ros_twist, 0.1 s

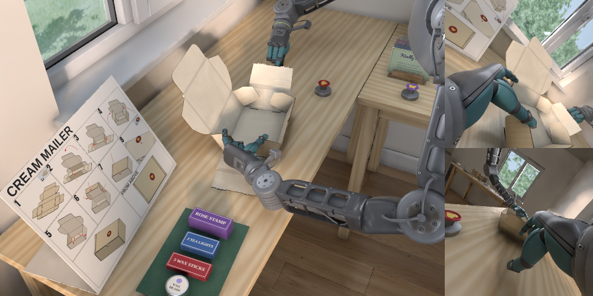R 407 -276 60, 4 50 -86, 9 86 51, 46, tips 15 5 124, 15 89 125, 6 44 74, -10 40 66. L 461 98 73, -6 -99 -16, -100 6 -2, 66, tips 22 7 125, 20 -103 125, 6 -44 75, -10 -40 66. Base. Camera 320 1049 873, 16 -74 -66, -98 -19 -2

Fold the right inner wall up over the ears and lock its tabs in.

right_twist: {linear: {x: 0.000, y: 0.000, z: 0.000}, angular: {x: 0.00, y: 0.00, z: 0.00}}
right_gripper: {position: 0.046}
right_thumb: {thumb_x: 0.000, thumb_y: 0.000, thumb_z: 0.000}
right_index: {index_x: 0.000, index_y: 0.000, index_z: 0.000}
right_middle: {middle_x: 0.000, middle_y: 0.000, middle_z: 0.000}
right_ring: {ring_x: 0.000, ring_y: 0.000, ring_z: 0.000}
left_twist: {linear: {x: 0.000, y: 0.000, z: 0.000}, angular: {x: 0.00, y: 0.00, z: 0.00}}
left_gripper: {position: 0.068}
left_thumb: {thumb_x: -0.020, thumb_y: -0.001, thumb_z: -0.010}
left_index: {index_x: -0.013, index_y: 0.004, index_z: -0.012}
left_middle: {middle_x: 0.000, middle_y: 0.000, middle_z: 0.000}
left_ring: {ring_x: 0.000, ring_y: 0.000, ring_z: 0.000}
cmd_vel: {linear: {x: 0.000, y: 0.000}, angular: {z: 0.00}}
